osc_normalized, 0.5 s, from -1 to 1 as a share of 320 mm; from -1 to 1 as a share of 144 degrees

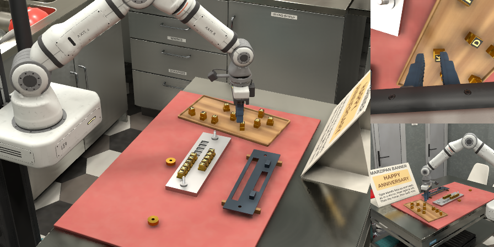R 592 329 945, 1 -1 -100, -42 91 -1, 23. Base. Camera 1153 -1273 1982, -36 77 -53, 91 41 -2

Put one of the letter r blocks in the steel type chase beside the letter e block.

[0.008, 0.032, -0.019, 0.001, 0.003, -0.023, 0.58, 0.000, 0.000, 0.000]
